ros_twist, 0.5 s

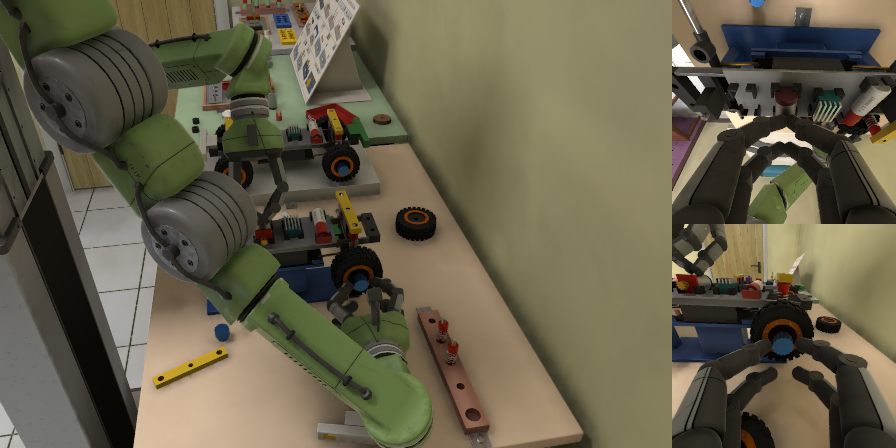R 428 -183 74, 5 98 -18, 100 -3 8, 26, tips 18 -21 146, 18 21 147, -18 17 145, -18 -16 145. L 285 -80 173, 1 -57 -82, 100 1 0, 0, tips 18 7 147, 18 -4 144, -18 -5 147, -18 7 147. Base. Camera 281 -809 670, 14 80 -58, 99 -17 0

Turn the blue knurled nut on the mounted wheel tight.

right_twist: {linear: {x: 0.028, y: -0.001, z: 0.023}, angular: {x: -0.15, y: -2.07, z: 0.31}}
right_gripper: {position: 0.026}
right_thumb: {thumb_x: 0.000, thumb_y: 0.000, thumb_z: 0.002}
right_index: {index_x: 0.000, index_y: 0.000, index_z: 0.000}
right_middle: {middle_x: 0.000, middle_y: 0.004, middle_z: 0.001}
right_ring: {ring_x: 0.000, ring_y: -0.003, ring_z: 0.001}
left_twist: {linear: {x: 0.000, y: 0.000, z: 0.000}, angular: {x: 0.00, y: 0.00, z: 0.00}}
left_gripper: {position: 0.000}
left_thumb: {thumb_x: 0.000, thumb_y: 0.000, thumb_z: 0.000}
left_index: {index_x: 0.000, index_y: 0.000, index_z: 0.000}
left_middle: {middle_x: 0.000, middle_y: 0.000, middle_z: 0.000}
left_ring: {ring_x: 0.000, ring_y: 0.000, ring_z: 0.000}
cmd_vel: {linear: {x: 0.000, y: 0.000}, angular: {z: 0.000}}
